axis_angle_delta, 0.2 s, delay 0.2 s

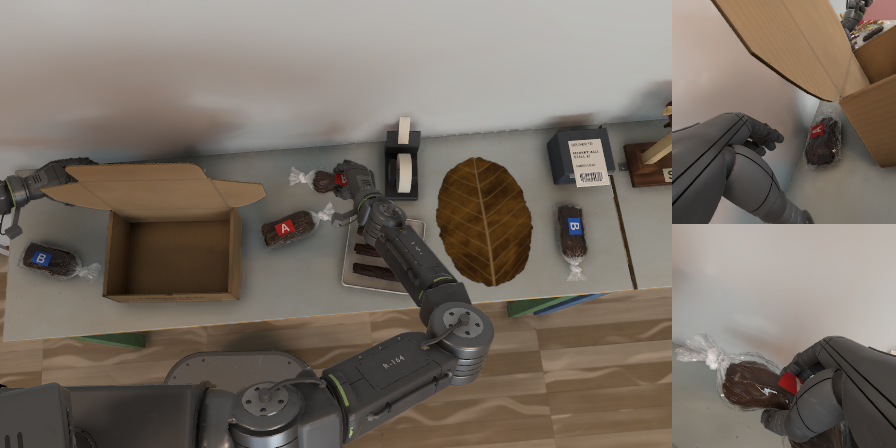R 540 -301 75, 22 46 -86, 98 -6 21, 21, tips 14 22 104, 17 56 105, 4 56 105, -11 53 102, -24 54 92. L 536 237 77, 12 -44 -89, -51 74 -43, 81, tips 13 10 103, 18 -89 104, 3 -90 105, -11 -90 102, -24 -88 86. Base. Camera 131 -302 1231, 26 1 -96, -2 -100 -1

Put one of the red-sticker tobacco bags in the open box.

right position: 0.0 0.0 0.0; rotation: -0.72 -0.69 0.03 0.1; gripper: 1.0; thumb: -0.1 0.5 -0.1; index: 0.0 -0.4 -0.1; middle: 0.0 -0.1 0.0; ring: 0.1 -0.3 0.0; little: 0.1 -0.1 0.0
left position: 0.0 0.0 0.0; rotation: -0.67 -0.74 -0.04 0.1; thumb: 0.0 0.0 0.0
base: 0.0 0.0 0.0
